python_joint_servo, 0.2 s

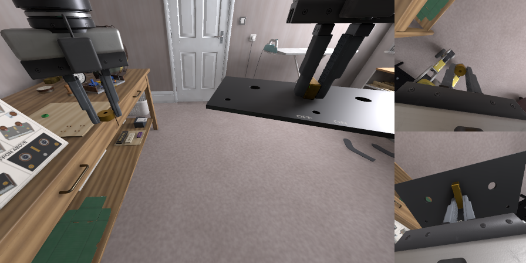R joints 141 42 -99 105 134 -105 86, 325 -163 1104, 0 -1 -100, -34 -94 1, 14. L joints 122 45 -86 110 -58 107 -69, 345 165 1051, -1 0 -100, 64 -77 -1, 26. Torso joints 292. Base. Head 0 38. Camera 127 0 1178, 79 0 -62, 0 -100 0
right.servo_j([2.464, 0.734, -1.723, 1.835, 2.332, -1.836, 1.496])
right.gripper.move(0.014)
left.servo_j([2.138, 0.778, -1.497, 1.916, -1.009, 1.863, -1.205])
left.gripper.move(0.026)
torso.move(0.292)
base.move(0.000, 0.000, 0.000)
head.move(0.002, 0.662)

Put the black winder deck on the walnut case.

right.servo_j([2.467, 0.737, -1.721, 1.836, 2.334, -1.838, 1.497])
right.gripper.move(0.000)
left.servo_j([2.138, 0.774, -1.496, 1.916, -1.010, 1.862, -1.201])
left.gripper.move(0.000)
base.move(0.004, 0.000, 0.010)
head.move(0.004, 0.662)
